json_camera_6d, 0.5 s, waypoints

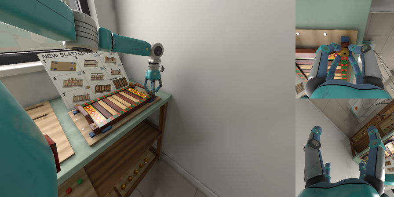R 291 -130 88, 0 85 53, -74 -35 57, 126, tips 0 -73 123, 72 0 123, 0 72 123, -72 0 123. L 28 -46 579, -1 85 52, 100 -3 7, 30, tips 0 21 123, 21 0 123, 0 -22 123, -22 0 123. Base. Head 42 32. Camera 331, 0 -85 -53
{"right": {"position": [0.291, -0.130, 0.088], "rotation": [-0.668, 0.393, -0.633, -0.745, -0.353, 0.567], "gripper": 0.126, "thumb": [0.000, -0.073, 0.123], "index": [0.072, 0.000, 0.123], "middle": [0.000, 0.072, 0.123], "ring": [-0.072, 0.000, 0.123]}, "left": {"position": [0.028, -0.046, 0.579], "rotation": [-0.080, -0.522, 0.849, 0.997, -0.032, 0.075], "gripper": 0.030, "thumb": [0.000, 0.021, 0.123], "index": [0.021, 0.000, 0.123], "middle": [0.000, -0.022, 0.123], "ring": [-0.022, 0.000, 0.123]}, "base": [0.000, 0.000, 0.000], "head": [0.731, 0.556]}

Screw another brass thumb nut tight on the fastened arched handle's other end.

{"right": {"position": [0.291, -0.130, 0.088], "rotation": [-0.667, 0.394, -0.632, -0.745, -0.353, 0.567], "gripper": 0.126, "thumb": [0.000, -0.073, 0.123], "index": [0.072, 0.000, 0.123], "middle": [0.000, 0.072, 0.123], "ring": [-0.072, 0.000, 0.123]}, "left": {"position": [0.028, -0.046, 0.579], "rotation": [-0.947, -0.177, 0.267, 0.320, -0.492, 0.810], "gripper": 0.030, "thumb": [0.000, 0.022, 0.123], "index": [0.022, 0.000, 0.123], "middle": [0.000, -0.023, 0.124], "ring": [-0.022, 0.000, 0.124]}, "base": [0.000, 0.000, 0.000], "head": [0.730, 0.556]}
